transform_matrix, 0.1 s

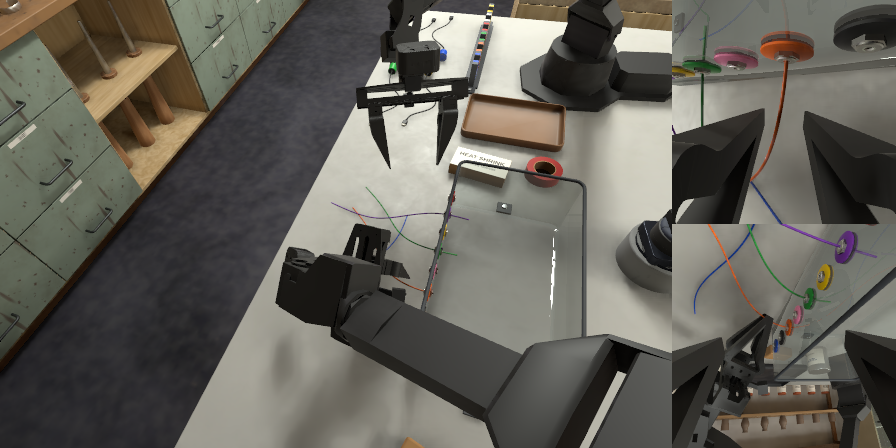R 372 -25 151, -16 65 -75, -98 -21 3, 66. L 372 123 45, -49 -49 -72, 10 79 -61, 21. Camera 360 410 561, 19 -58 -79, -98 -21 -8
right matrix: 0.138 -0.977 -0.161 0.372 -0.733 -0.210 0.647 -0.025 -0.666 0.029 -0.745 0.151; gripper: 0.066
left matrix: -0.865 0.101 -0.491 0.372 0.371 0.787 -0.493 0.123 0.336 -0.609 -0.718 0.045; gripper: 0.021

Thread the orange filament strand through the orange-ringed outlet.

right matrix: 0.138 -0.977 -0.162 0.372 -0.733 -0.210 0.647 -0.025 -0.666 0.030 -0.745 0.151
left matrix: -0.867 0.096 -0.490 0.372 0.366 0.789 -0.494 0.122 0.339 -0.607 -0.719 0.047; gripper: 0.018
